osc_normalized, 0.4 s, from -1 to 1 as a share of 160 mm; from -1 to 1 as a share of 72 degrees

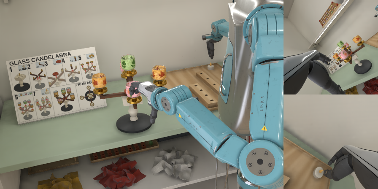R 162 -814 87, 0 0 -100, 26 -97 0, 9, tips 15 30 124, 15 64 126, 6 43 74. L 389 107 254, 38 -42 -83, -55 61 -56, 96, tips 15 12 123, 21 -106 124, 4 -106 125. Base. Camera 195 1049 763, 18 -88 -44, -98 -17 -8

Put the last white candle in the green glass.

[0.004, -0.003, -0.187, -0.003, -0.006, 0.000, 0.81, 0.000, 0.000, 0.000, 0.000, 0.000, 0.000, 0.000, 0.000, 0.000, 0.000, 0.000, 0.000, 0.000, 0.000, 0.000, -1.00, 0.000, 0.000, 0.000, 0.000, 0.000, 0.000, 0.000, 0.000, 0.000, 0.000, 0.000, 0.000]
